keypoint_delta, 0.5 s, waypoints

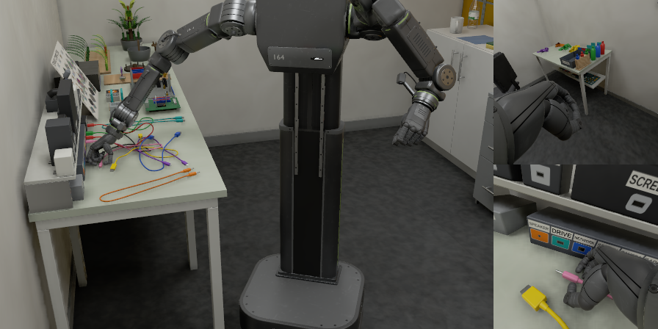R -533 829 1848, 4 90 -44, -100 0 -9, 11, tips 14 22 90, 14 56 92, 5 36 62, -8 34 56, -18 33 50. L 356 566 1355, -49 87 10, 19 0 98, 0, tips 14 -36 90, 16 -45 92, 5 -37 57, -8 -35 51, -18 -34 46. Base. Camera 827, -1 41 91, 100 3 0

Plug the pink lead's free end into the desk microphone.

R500501500492501500510501501t500505500i501491500m500500499r500500500l500500500 L500500500t500498499i500503499
